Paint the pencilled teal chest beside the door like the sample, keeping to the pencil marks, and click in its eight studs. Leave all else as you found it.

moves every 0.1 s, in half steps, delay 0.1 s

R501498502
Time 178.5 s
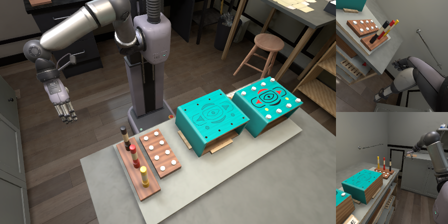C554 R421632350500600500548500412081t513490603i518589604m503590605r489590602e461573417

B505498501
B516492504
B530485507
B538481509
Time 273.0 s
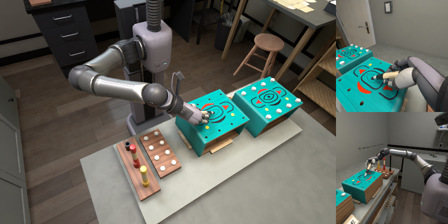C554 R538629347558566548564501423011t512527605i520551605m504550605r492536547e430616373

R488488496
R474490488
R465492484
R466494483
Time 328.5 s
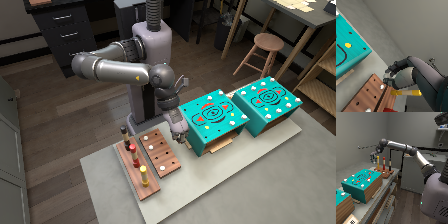C554 R518629325499600500550501413010t512527605i520550606m505550606r492534549e437604374

R640502548e613480494
R639504547e616484502
R633504545e615488507
R610508538e595494510
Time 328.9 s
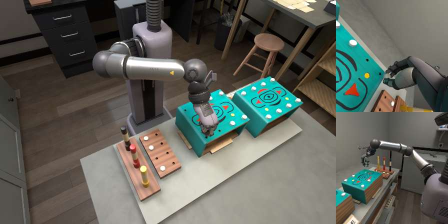C554 R541629332499600500550501413010t512527605i521550606m505550606r492535549e455600373

R582512530e571500508
R546518518
R522522510
R508518505
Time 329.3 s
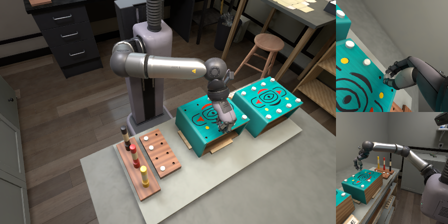C554 R554632336499600500550501413010t512527605i521550606m505550606r492535549e469600374

hold
hold
hold
hold
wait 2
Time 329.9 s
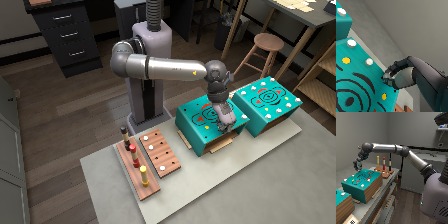C554 R554634336499600500550501413010t512527605i521550606m505550606r492535549e469600374

R501504502
R501510502
R501512502
R501512502
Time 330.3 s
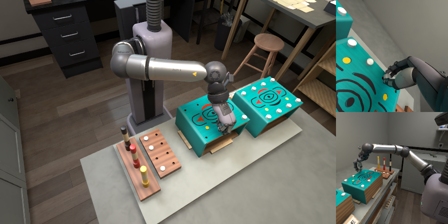C554 R554635336499600500550501413010t512527605i521550606m505550606r492535549e469601374

R499512503
R499512503
R499510503
hold
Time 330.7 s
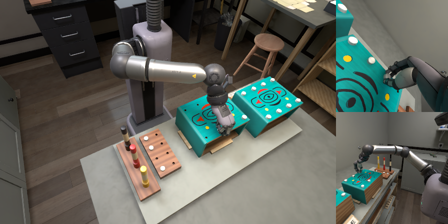C554 R554637336500600500550500413010t512527605i521549606m505550605r492535549e469601374

R501502502
hold
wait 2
Rt501507498i499496498m500497499r500501499
Rt500502500i500499500m500499500r500501500
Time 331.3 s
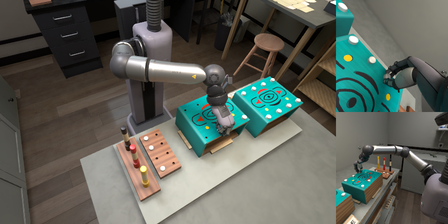C554 R554637336500600500550500413010t512527605i521549606m505550605r492535549e469601373

Rt500499500i500501500m500501500r500499500
Rt500498500i500502500m500502500r500499501
Rt500497500i500504500m500504500
Rt500497500i500504500m500504500
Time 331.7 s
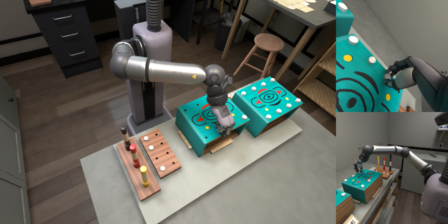C554 R554638336499600500550500413014t512525605i521551606m505551606r492535549e469601373

Ri500504500
Ri500503500
R501496502
R501482502
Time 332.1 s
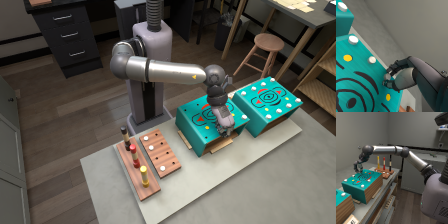C554 R554638336499600500550501413020t512523605i521555606m505555606r492535549e469602373

R499466503t501497500i500503500m500503500r500500502
R485460502t501498500i499502500r500499504
R467464499r500499504
R433474494r500500504e435498493
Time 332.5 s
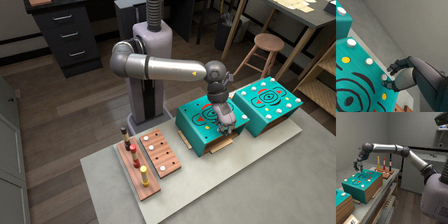C554 R553633336499600500550500413025t512520605i520558606m505557606r492534552e469600374

R402484489t500501500e408504491
R377488486r500500502e385510493
R365490486e376514501
R362492486e376520508
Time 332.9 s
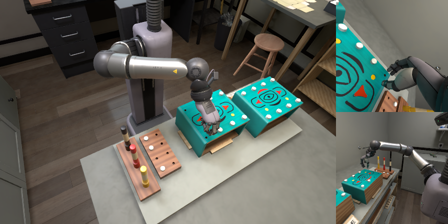C554 R538631334500600500550500413024t513521605i520558606m505558606r492534555e456600373

R362492486e380526515
R361492484e386532521
R364494485e392534526
R372506487e400542528
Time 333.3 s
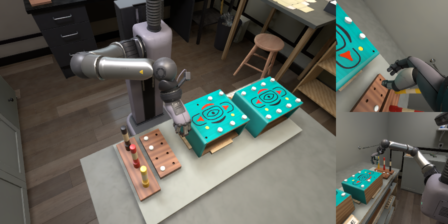C554 R515629331500600500550500413024t513521605i520558606m505558606r492534556e436604375

R385526488
R412560490
R438588494
R463602497
